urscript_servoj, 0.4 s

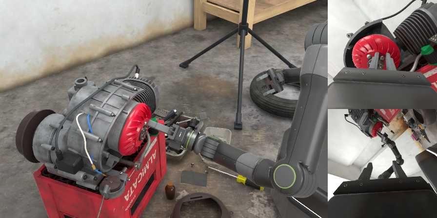R joints 26 3 37 102 -105 -165, 456 -36 315, -21 95 23, -67 3 -74, 58. L joints -20 36 97 -95 -38 83, 435 551 413, 85 49 20, 46 -51 -72, 20. Torso joints 229. Camera -332 1043 1117, 67 -47 -58, -60 -80 -4
servoj([0.4458, 0.0554, 0.6493, 1.7823, -1.8340, -2.8845]) # right
rq_move(120) # right
servoj([-0.3554, 0.6201, 1.7004, -1.6535, -0.6669, 1.4467]) # left
rq_move(209) # left
set_torso([0.229])

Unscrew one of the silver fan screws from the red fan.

servoj([-0.3460, 0.6070, 1.6783, -1.6850, -0.6589, 0.6025]) # left
rq_move(210) # left
